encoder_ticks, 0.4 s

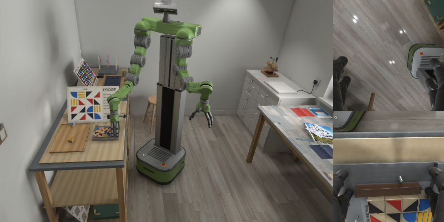R joints -14 30 0 56 150 101 122, 580 -69 39, 4 3 -100, 76 65 5, 126, tips 18 -73 147, 18 73 146, -18 71 147, -18 -71 147. L joints 52 -11 73 52 117 151 156, 347 533 243, 0 0 -100, 0 -100 0, 126, tips 18 74 147, 18 -74 147, -18 -74 147, -18 74 147. Torso joints 833. Base. Camera 1626 1038 1094, -74 -45 -50, -55 83 5
1892,2392,2050,2686,3755,3197,3432,126,18,-73,147,18,73,146,-18,71,147,-18,-71,147,2636,1921,2876,2644,3382,3768,3818,126,18,74,147,18,-74,147,-18,-74,147,-18,74,147,833,0,0,2048

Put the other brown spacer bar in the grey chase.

1892,2395,2047,2688,3791,3160,3446,126,18,-73,147,18,73,147,-18,72,147,-18,-72,147,2635,1925,2873,2642,3383,3766,3820,126,18,74,147,18,-74,147,-18,-74,147,-18,74,147,833,0,0,2048
